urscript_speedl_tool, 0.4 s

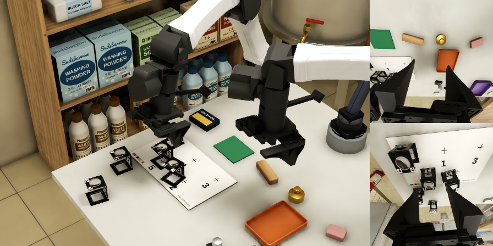R -52 973 1146, -17 97 -16, 70 1 -71, 66. L 210 920 1032, -3 100 -4, 44 -2 -90, 75. Camera 1057, -1 63 78, 100 1 0

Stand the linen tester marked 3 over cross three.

speedl(in_tool([-0.115, 0.118, 0.022, -0.06, 0.02, -0.21]), a=5) # right
rq_move(31) # right
speedl(in_tool([0.000, 0.000, 0.000, 0.00, 0.00, 0.00]), a=5) # left
rq_move(0) # left
